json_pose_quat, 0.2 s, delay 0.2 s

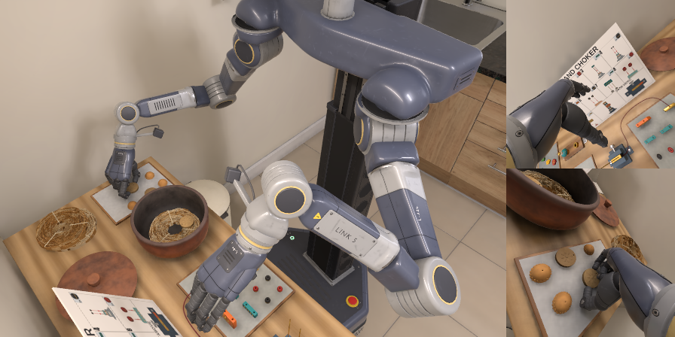R 475 -329 803, 0 0 -100, 73 68 0, 23, tips 16 20 106, 17 73 107, 6 44 74, -10 40 66, -21 40 59. L 492 251 1075, 0 0 -100, -100 0 0, 96, tips 15 12 123, 21 -106 124, 4 -106 125, -13 -107 122, -28 -104 102. Base. Camera 635 554 1713, -40 -58 -71, -81 58 -1
{"right": {"position": [0.475, -0.329, 0.803], "rotation": [0.000, -0.397, -0.918, -0.003], "gripper": 0.023, "thumb": [0.016, 0.020, 0.106], "index": [0.017, 0.073, 0.107], "middle": [0.006, 0.044, 0.074], "ring": [-0.010, 0.040, 0.066], "little": [-0.021, 0.040, 0.059]}, "left": {"position": [0.492, 0.251, 1.075], "rotation": [0.001, 0.707, -0.707, -0.001], "gripper": 0.096, "thumb": [0.015, 0.012, 0.123], "index": [0.021, -0.106, 0.124], "middle": [0.004, -0.106, 0.125], "ring": [-0.013, -0.107, 0.122], "little": [-0.028, -0.104, 0.102]}, "base": [0.000, 0.000, 0.000]}

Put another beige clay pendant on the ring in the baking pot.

{"right": {"position": [0.474, -0.329, 0.811], "rotation": [0.001, -0.398, -0.918, -0.001], "gripper": 0.007, "thumb": [0.017, 0.027, 0.105], "index": [0.018, 0.066, 0.106], "middle": [0.006, 0.044, 0.068], "ring": [-0.010, 0.040, 0.061], "little": [-0.020, 0.040, 0.056]}}
